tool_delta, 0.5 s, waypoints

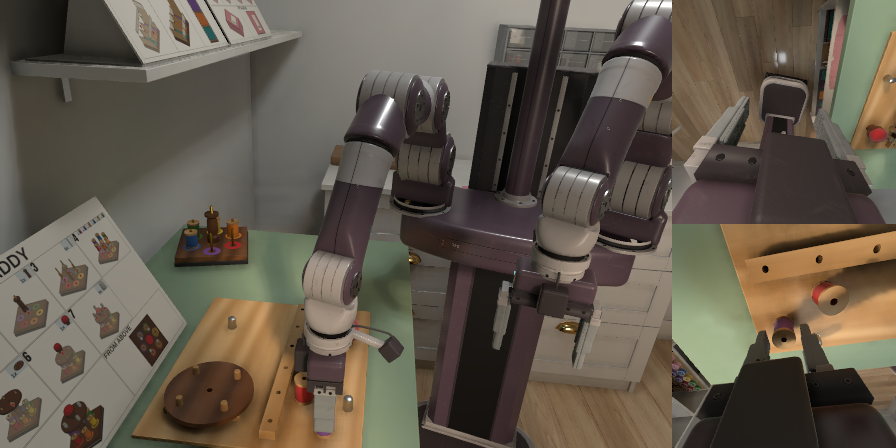R 7 547 556, 0 100 0, 7 0 100, 45. L 298 422 557, 0 100 0, -93 0 36, 94. Base. Camera 1377, 2 41 91, 100 -4 0

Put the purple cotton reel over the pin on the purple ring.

R500500513500500501500 L500500500
